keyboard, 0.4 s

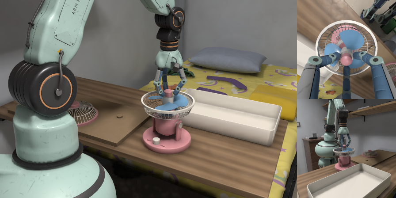R 70 421 1017, 1 100 1, -95 0 31, 38, tips 0 -27 146, 24 13 147, -23 14 146. Base. Camera 628, 0 41 91, 100 0 0

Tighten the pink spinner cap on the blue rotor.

> q13
